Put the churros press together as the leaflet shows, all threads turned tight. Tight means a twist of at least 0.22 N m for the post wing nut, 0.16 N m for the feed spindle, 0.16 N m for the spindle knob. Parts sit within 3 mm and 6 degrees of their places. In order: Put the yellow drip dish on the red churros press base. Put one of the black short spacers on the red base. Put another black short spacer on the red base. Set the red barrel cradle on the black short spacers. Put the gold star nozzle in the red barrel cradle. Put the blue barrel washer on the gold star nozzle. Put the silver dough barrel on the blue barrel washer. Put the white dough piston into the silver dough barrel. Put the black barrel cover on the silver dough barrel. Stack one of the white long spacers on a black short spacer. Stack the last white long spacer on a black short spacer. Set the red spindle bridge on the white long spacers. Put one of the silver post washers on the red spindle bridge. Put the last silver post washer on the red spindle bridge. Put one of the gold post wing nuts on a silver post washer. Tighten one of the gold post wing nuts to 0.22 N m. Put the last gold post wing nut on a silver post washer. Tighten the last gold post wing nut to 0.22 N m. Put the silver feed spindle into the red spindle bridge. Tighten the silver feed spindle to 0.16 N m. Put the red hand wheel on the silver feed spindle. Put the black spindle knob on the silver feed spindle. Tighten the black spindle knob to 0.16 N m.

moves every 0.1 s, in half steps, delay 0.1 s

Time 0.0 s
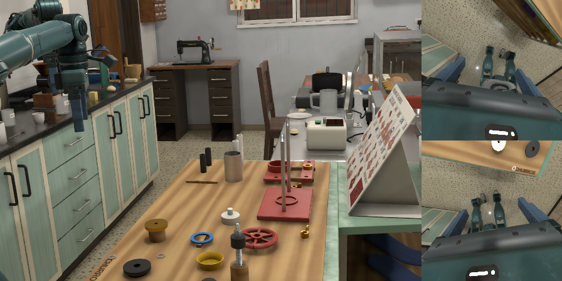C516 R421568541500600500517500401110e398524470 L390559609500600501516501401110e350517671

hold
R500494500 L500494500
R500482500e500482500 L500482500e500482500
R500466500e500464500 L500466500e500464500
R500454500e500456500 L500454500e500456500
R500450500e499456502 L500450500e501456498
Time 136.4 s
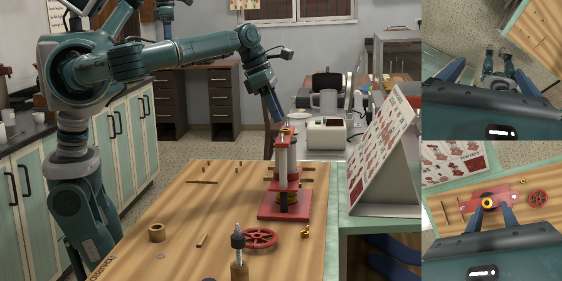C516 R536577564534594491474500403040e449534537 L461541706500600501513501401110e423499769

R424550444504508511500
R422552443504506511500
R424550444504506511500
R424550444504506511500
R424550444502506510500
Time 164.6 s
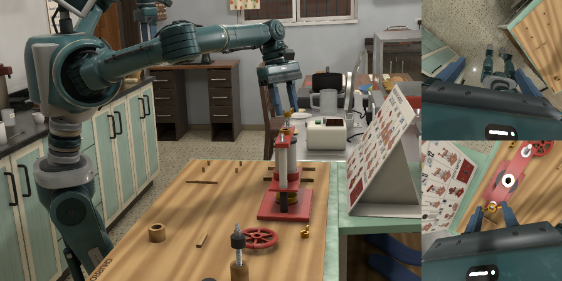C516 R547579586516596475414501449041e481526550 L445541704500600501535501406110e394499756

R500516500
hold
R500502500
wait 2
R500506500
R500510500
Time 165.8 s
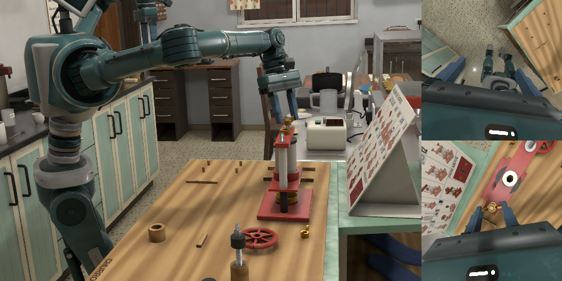C516 R547584586515596475414501449041e481528550 L445541704500600501535501406110e394499756

hold
R500502500500500500519
hold
hold
hold
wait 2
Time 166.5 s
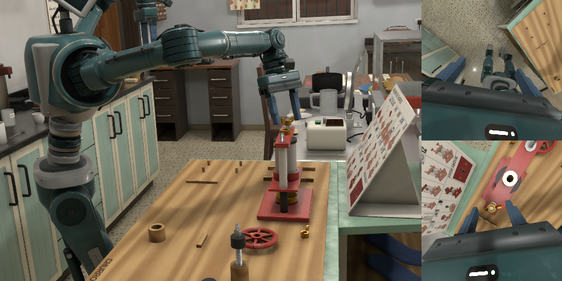C516 R547584586515596475414501449060e482528550 L445541704500600501535501406110e394499756

R500500500505500502500
R500502500516500509500
R500504500523500512500
R500504500525500513500
R501504498525500513500
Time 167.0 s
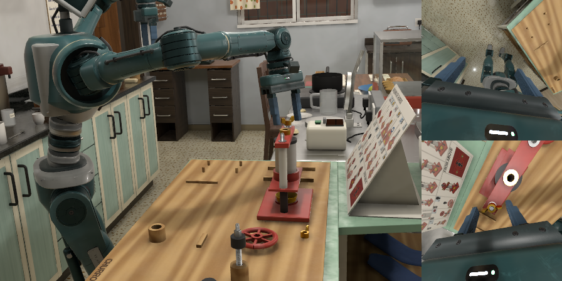C516 R547585586507599489414501450060e481530549 L445541704500600501535501406110e394499756

R501502498521500512500
R500502500513476510500
R499502502505432504500
R499500502502402501500
R500500500500394500500e500500500
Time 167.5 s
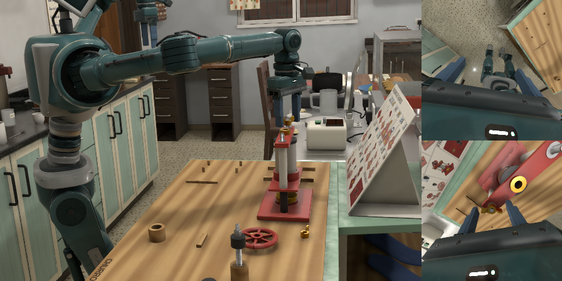C516 R547585586501600501443501418060e481532548 L445541704500600501535501406110e394499756

R501500498500394500500
R500500500500392500500
R500500500498418499500
R500500500498460499500
hold
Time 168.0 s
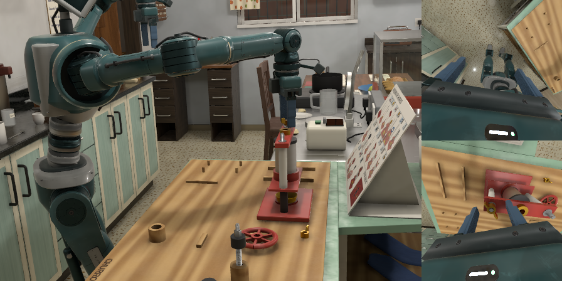C516 R547585586501600500517500401060e481533548 L445541704500600501535501406110e394499756

hold
R500500500500500500460
R500500500500500500460
R500500500500500500460
R500500500500500500464
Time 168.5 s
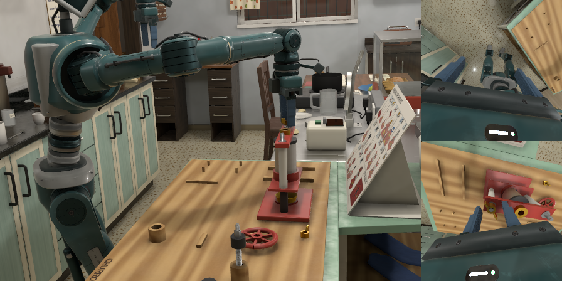C516 R547585586501600500518500402035e481533548 L445541704500600501535501406110e394499756

hold
hold
hold
hold
R501500498500524500500
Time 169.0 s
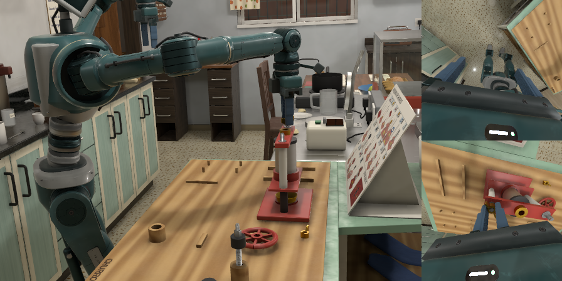C516 R547585586501600500518500402017e481533548 L445541704500600501535501406110e394499756

R501500498500568500500
R501500498500598500500e501492503
R501500498500604500500
R501500498500604500500
R501500498500606500500
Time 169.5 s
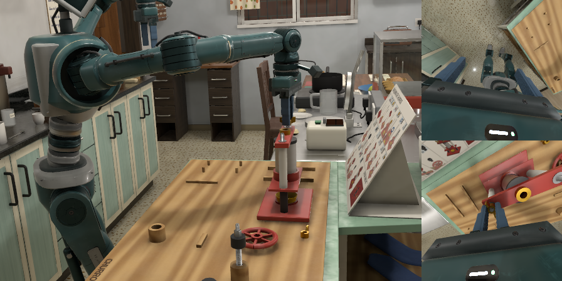C516 R547585586500600500440500420017e481532548 L445541704500600501535501406110e394499756

R501500498500608500500e499492502
R501500498500606500500
R501500498501606498500
R501500498501608498500
R501500498500608500500
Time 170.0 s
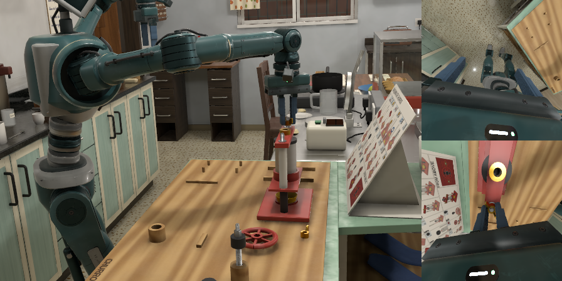C516 R547585586500600500400500507017e481531548 L445541704500600501535501406110e394499756

R501500498500606500500e499492502
R501500498500606500500
R501500498500608500500
R501500498500606500500
R501500498500604500500e497492501
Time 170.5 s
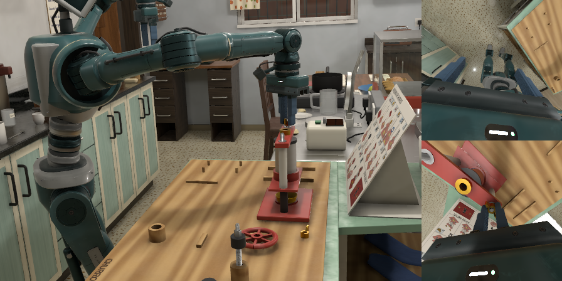C516 R547585586500600500452500588017e481530549 L445541704500600501535501406110e394499756

R501500498501606498500
R501500498500606500500
R501500498500606500500
R501500498500606500500
R501500498500606500500e498488504
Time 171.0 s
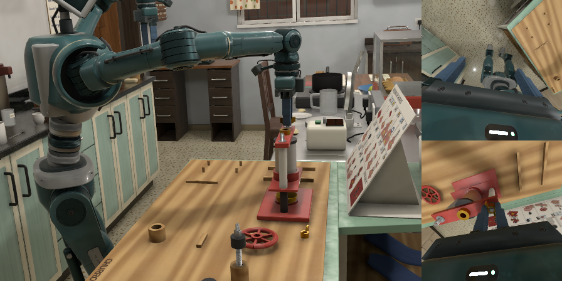C516 R547585586500600501547499588017e481529549 L445541704500600501535501406110e394499756

R501500498500606500500
R501500498500606500500
R501500498500606500500
R501500498500604500500
R501500498500606500500
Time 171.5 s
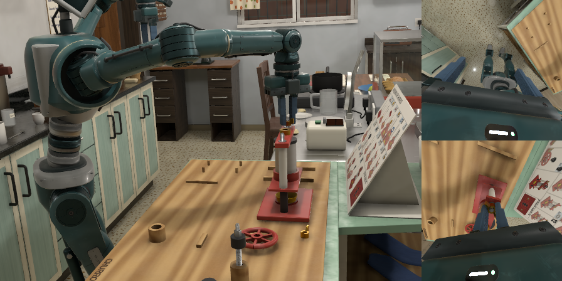C516 R547585586500600500600500509017e481527550 L445541704500600501535501406110e394499756

R501500498500608500500e498488504
R501500498500606500500
R501500498500582500500
R501498498500540500500
hold
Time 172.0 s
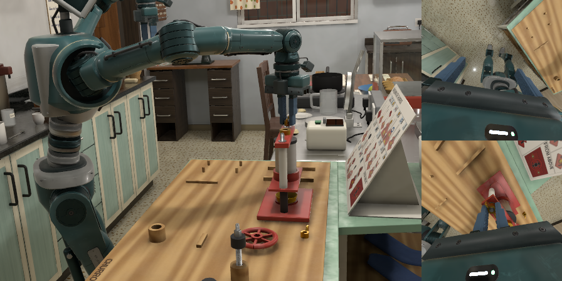C516 R547585586500600500577500437017e481525550 L445541704500600501535501406110e394499756

hold
R501498498500500500531
hold
hold
hold
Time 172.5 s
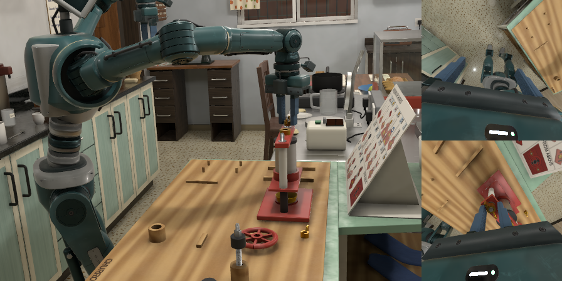C516 R547585585500600500577500436035e480525550 L445541704500600501535501406110e394499756

R499500502
hold
R500500500500492500500
R500500500500456500500
R500500500500416500500
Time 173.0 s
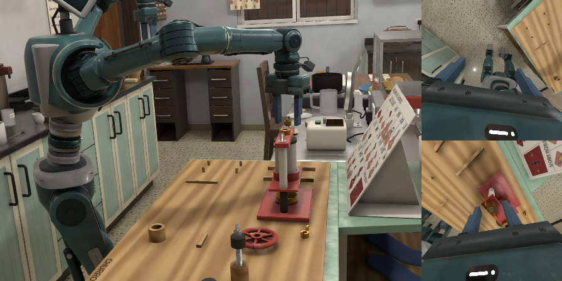C516 R547585586500600500585500448048e481525550 L445541704500600501535501406110e394499756

R500502500500398500500
R500502500500394500500
R500500500500392500500e499502497
R500500500498394499500
R500500500498394499500
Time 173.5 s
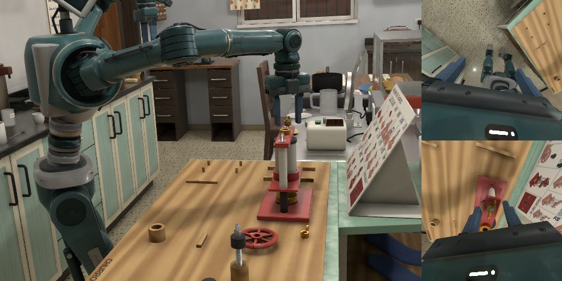C516 R547585586500600500594500533048e481527549 L445541704500600501535501406110e394499756

R500502500500394500500
R500500500500394500500
R500500500500394500500
R500500500500394500500e500500500
R500500500500394500500
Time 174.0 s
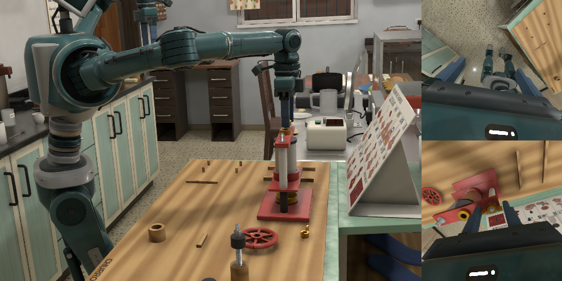C516 R547585586500600500513500599048e481529549 L445541704500600501535501406110e394499756

R500500500500392500500
R500502500500394500500
R500500500500394500500
R500500500500394500500
R500500500500394500500e500500500
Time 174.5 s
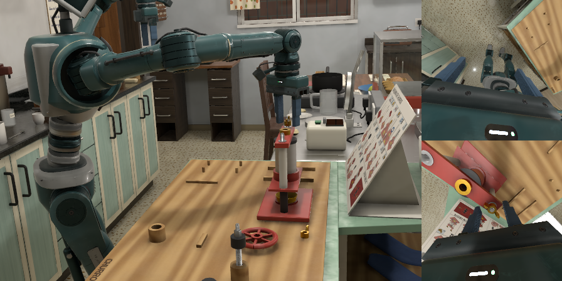C516 R547585586501600501423500564048e481531548 L445541704500600501535501406110e394499756

R500500500500394500500
R500500500500392500500
R500500500500400500500
R500500500500438500500
R500500500500478500500
